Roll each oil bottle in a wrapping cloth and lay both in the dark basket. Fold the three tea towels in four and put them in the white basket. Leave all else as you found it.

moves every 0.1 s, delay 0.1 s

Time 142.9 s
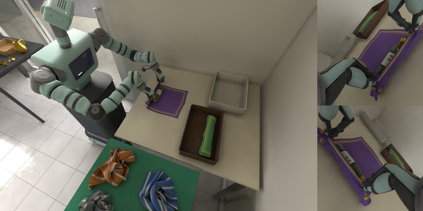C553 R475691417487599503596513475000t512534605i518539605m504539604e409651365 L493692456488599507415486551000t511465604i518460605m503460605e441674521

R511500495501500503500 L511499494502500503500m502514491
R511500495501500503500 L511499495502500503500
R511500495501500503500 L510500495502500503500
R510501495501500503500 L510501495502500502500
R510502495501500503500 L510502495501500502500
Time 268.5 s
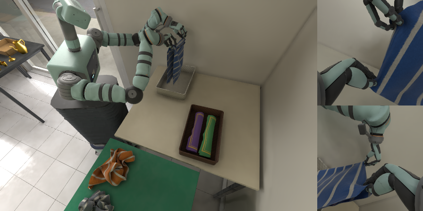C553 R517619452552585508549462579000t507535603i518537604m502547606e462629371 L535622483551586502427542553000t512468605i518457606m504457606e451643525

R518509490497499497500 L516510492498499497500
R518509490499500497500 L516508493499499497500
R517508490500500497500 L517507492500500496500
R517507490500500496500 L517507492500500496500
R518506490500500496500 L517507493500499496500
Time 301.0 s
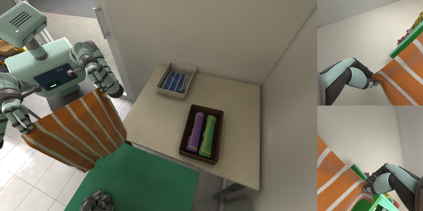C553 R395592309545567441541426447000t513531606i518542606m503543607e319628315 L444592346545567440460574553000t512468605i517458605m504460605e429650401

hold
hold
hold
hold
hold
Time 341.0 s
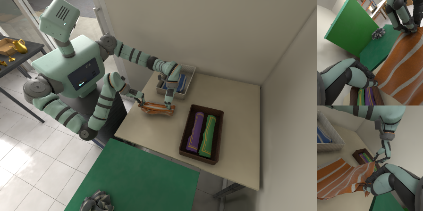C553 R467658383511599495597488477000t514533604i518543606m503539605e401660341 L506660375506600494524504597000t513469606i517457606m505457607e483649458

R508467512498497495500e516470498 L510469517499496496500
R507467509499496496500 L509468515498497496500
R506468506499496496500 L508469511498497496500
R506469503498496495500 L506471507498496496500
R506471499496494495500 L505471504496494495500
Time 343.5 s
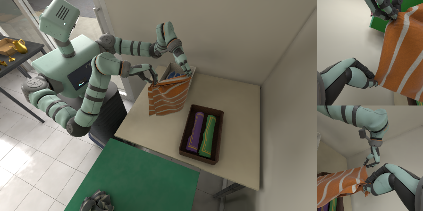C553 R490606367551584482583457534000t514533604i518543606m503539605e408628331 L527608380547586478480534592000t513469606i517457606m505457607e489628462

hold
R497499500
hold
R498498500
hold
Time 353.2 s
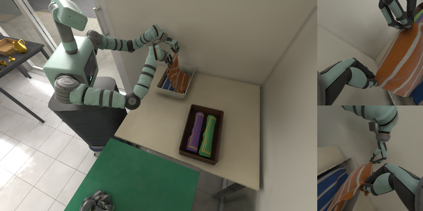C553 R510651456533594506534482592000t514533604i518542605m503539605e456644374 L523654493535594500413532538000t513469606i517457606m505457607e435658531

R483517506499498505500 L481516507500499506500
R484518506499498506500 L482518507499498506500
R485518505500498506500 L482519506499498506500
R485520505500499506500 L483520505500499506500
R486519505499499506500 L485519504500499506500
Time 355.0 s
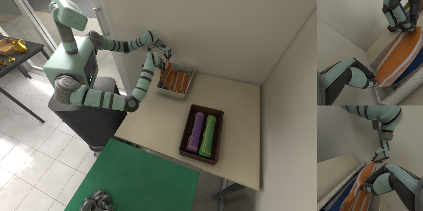C553 R499666460519598505532489594000t514534604i518542605m503539605e453652375 L511669498520598499408519534000t513469606i517457606m505457607e423664538

R523502489495501499500 L524501488496500502500
R522503490495500500500 L523501489496500501500
R521504490497500499500 L522502490
R520505490 L520503490499500500500
R519507490499501499500 L519505490
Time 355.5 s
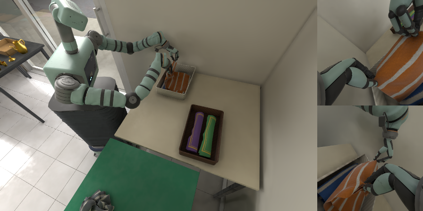C553 R512669455520598498533496594000t514534604i518542605m503539605e455647377 L524671492517598493408518533000t513469606i517457606m505457607e433662530

R519509491499501499500 L519507491
R518511492500501499500 L518508492
R516512492500501499500 L517509492
R515513492500501498500 L515511492
R514513492500502498500 L514512492
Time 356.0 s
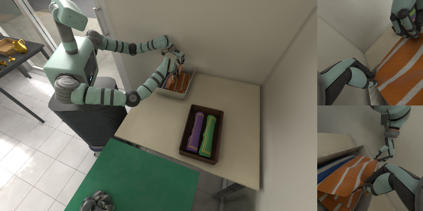C553 R523675451520598497535496594000t514534604i518542605m503539605e455646380 L535676488516598493408518533000t513469606i517457606m505457607e439660522

R513515492 L513514493
R512517493500501499500 L512514493
R510517495500501499500 L511515494
R508516495500502499500 L509515495
R506515496500502498500 L507514496
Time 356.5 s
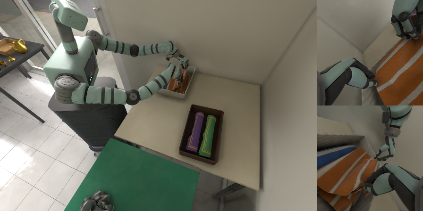C553 R530685447522597496537495593000t514534604i518542605m503539605e455646383 L542685484517598493408518534000t513469606i517457606m505457607e443659515

R505514496500502498500 L506513496
R504514496500502499500 L505512497
R503514497500502499500 L503512498
R502513498500503499500 L502513498
R501511497 L501511498
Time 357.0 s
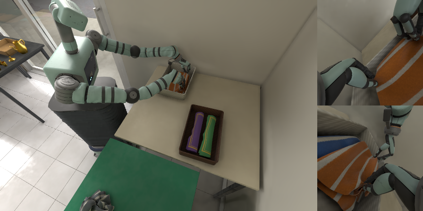C553 R534694446524597496541494591000t514534604i518542605m503539605e454647387 L546694483517598493408518534000t513469606i517457606m505457607e445659511

R499506498500501499500 L500505498
hold
L498498499
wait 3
R497497499
R496497499
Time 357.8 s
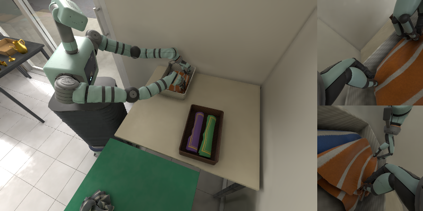C553 R535697446525597495542494590000t514534604i518542605m503539605e453647388 L546697482517598493408518533000t513469606i517457606m505457607e446659509

hold
hold
hold
R498501498 L499502499
R499505497 L500506499
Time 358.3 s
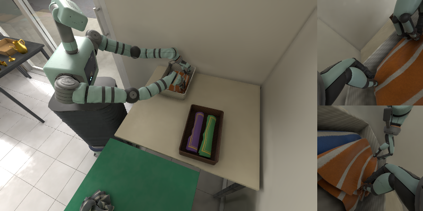C553 R534697446525597495542494590000t514534604i518542605m503539605e453648388 L546697483517598493408518533000t513469606i517457606m505457607e446659509

R499506497 L501507498
R499505497 L501507498
R498504497
R498502498 L499500499
hold
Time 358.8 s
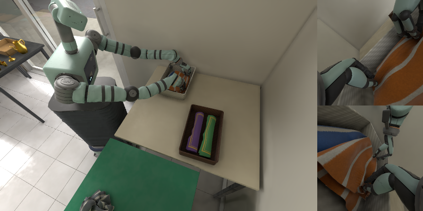C553 R535700445525597495542494590000t514534604i518542605m503539604e453647390 L547701482517598493408518533000t513469606i517457606m505457607e447658507

hold
hold
hold
R496501495t504532481i497478488m501491494 L499499499t502476490i499513494m499510494
R495501493t501512494i499496497m500505500 L500499499t501488495i500503498m498502497
R495501493t499487500i500517500m500521501 Lt500502498i500490501m499491498
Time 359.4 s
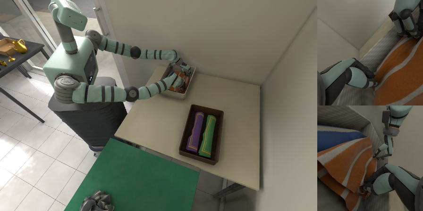C553 R535700445525597495542494590000t514534604i518543606m503539604e453648390 L547701482517598493408518533000t514469606i520457606m506456607e447658507

R496501492t499477501i499522500m500524501 L500498498t499508499i498488500m498489498
R496499494t499474501i499523499m501522501 Lt499510499i499488499m499488498
R496497495t500485500i500514499m500513500 Lt499510500i499494499m499494500
R496497495t500495500i500505500m500505500
R496498496i500500501 Lt500505500
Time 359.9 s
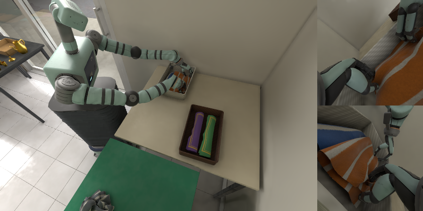C553 R534701442525597495542494590044t513511604i518568605m504567605e453651385 L548701482517598493408518533021t512477604i517444605m503444605e447658506

R496498497t500501500i500499500 Lt500503500i500501500
Ri500499500 L499498499
R497498498 Lt500501500
R497498497 Lt501500500
Lt501499500
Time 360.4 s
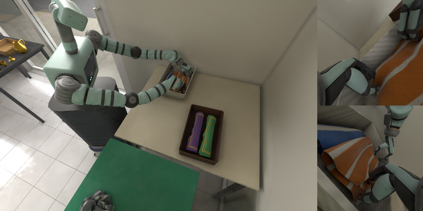C553 R533701441525597495542494590043t513512604i518567605m503567605e452652383 L548701482517598493408518533023t512480604i517445605m503444605e447657506

R497497499 L498496500
R497491500 L497490500t500498501
R496483500 L496483499500500499500
R495475501 L495476499t500498500
R493471502 L493471500500501499500
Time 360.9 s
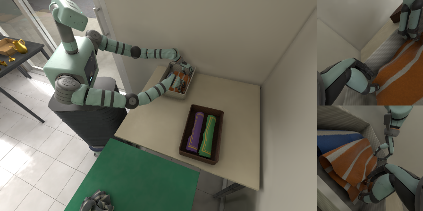C553 R532696441525597495542494590042t513512604i518567605m503567605e452652381 L548696482518598493408519533021t513478605i517445605m503444605e447658507

R490470500502502501500 L489470498500504499500
R486471498503504502500 L485470496501508500500
R480470493504505502500 L479468493502510501500
R474468490504505502500 L473466491502510501500
R469467488503505502500 L466465488502510501500
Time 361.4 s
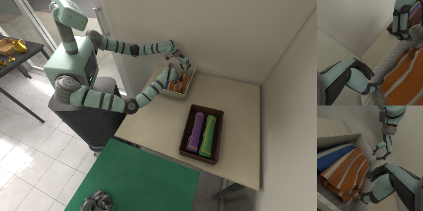C553 R525680440522597498548491587042t513512604i518567605m503567605e453653372 L540680480517598493412519544020t513477604i517445605m503444605e445658514

R468469487503505502500 L465466487502509501500
R479480491502503502500 L477478492501506501500
R492493496 L491492497
hold
R500499500 L500499500
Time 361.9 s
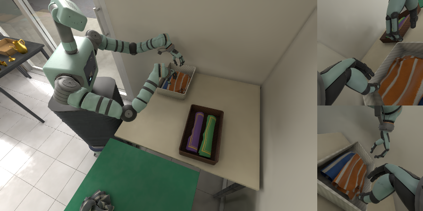C553 R514670436520598500553489584042t513512604i518567605m503567605e451654362 L528669476516599493417517554020t513477604i517445605m503444605e442658520

hold
hold
R499498500 L498497499
hold
hold
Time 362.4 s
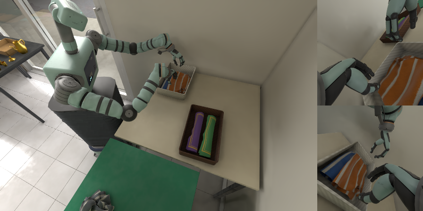C553 R515670436520598500553489584042t513512604i518567605m503567605e451654363 L529669476515599493417517554020t513477604i517445605m503444605e442658520

hold
R510503511499498499500t500505500i500494500m500494500
R521509521498497499500t500511500i500489500m500489500
R524512524498497499500t500512500i500488500m500488500
R523513522498496498500t500511500i500487500m500488500
R520514518498496497500t500510500i500494500m500494500
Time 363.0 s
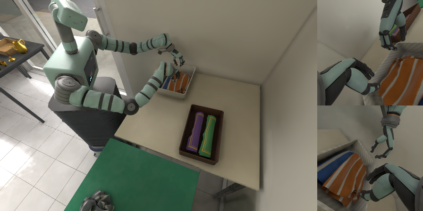C553 R522674443520598499550491586025t513520605i518558606m503558605e454651372 L529669476515599493417517554020t513477604i517445605m503444605e442658520

R517515515498496497500t500503500i500494500m500494500
R515516512497496498500t500504500
R514518509498497498500t500507498i500493498m500496499
R512521506499498498500t500502500i500499500m500499500
R511522503t500501500
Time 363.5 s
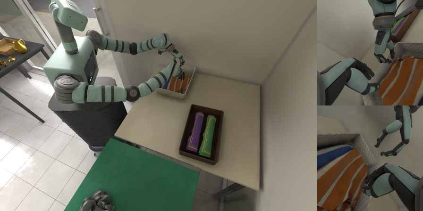C553 R533684452523597496543493590006t513530604i518548605m503548605e455643389 L529669476515599493417517554020t513477604i517445605m503444605e442658520

R505516500
Re496482523
R496499498
hold
hold
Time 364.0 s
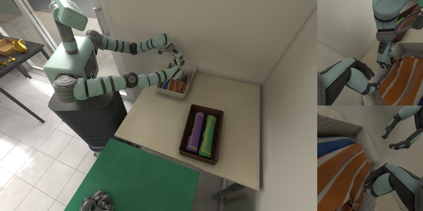C553 R537691453524597496542493590005t513531604i518548606m503548606e453634403 L529669476515599493417517554020t513477604i517445605m503444605e442658520

hold
hold
hold
R498501496505500496500
R496507495510500492500e502547454
R494512493512500491500e498540461
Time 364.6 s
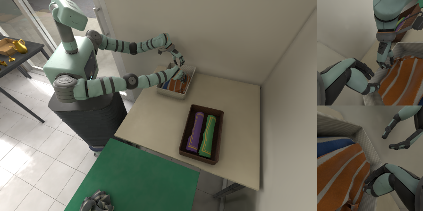C553 R537692453527596498542490590005t513531604i518548606m503548606e454639399 L529669476516599493417517554020t513477604i517445605m503444605e442658520

R494512494511500492500e494529476
R496510493508499495500e494520487
R496509492504499498500e496512493
R496505490500500500500e498505494
R495501489497501501500
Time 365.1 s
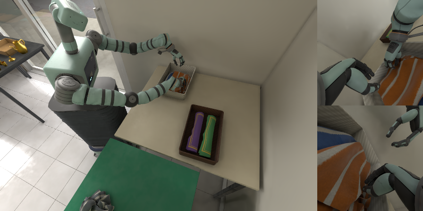C553 R536698450537592513539471587005t513531604i518548606m503548606e451654385 L529669476515599493417517554020t513477604i517445605m503444605e442658521

R494498488495502502500
R493498488495502503500
R493498488496501503500
R494498488496501502500
R495499489495502502500
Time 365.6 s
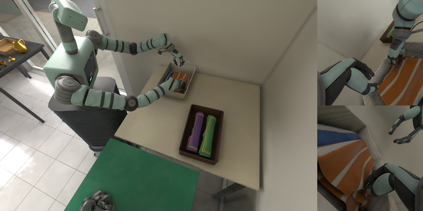C553 R534699444534594505542480588005t513531604i518548606m503548606e451655379 L529669476515599493417517554020t513477604i517445605m503444605e442658520

R494499489495502503500
R494499488496501503500
R495499489496501502500
R496498491496501502500
R496497494496502503500
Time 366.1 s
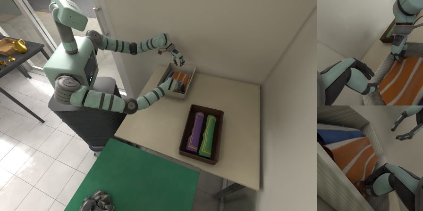C553 R532700438530595496546489588005t513531604i518549606m503548606e451656374 L529669476515599493417517554020t513477604i517445605m503444605e442658520

R497493498497501502500
R497487500
R496481500
R495476500
R493473499502502501500e501498496
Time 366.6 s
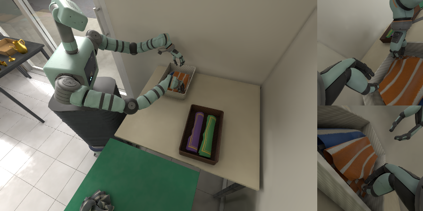C553 R530695437527596492547494588005t513531604i518549606m503548606e452654373 L529669476515599493417517554020t513477604i517445605m503444605e442658520

R489472499504504503500e500500493
R484470497505504503500
R479467495505504503500
R474464495505504503500
R473465495504503503500
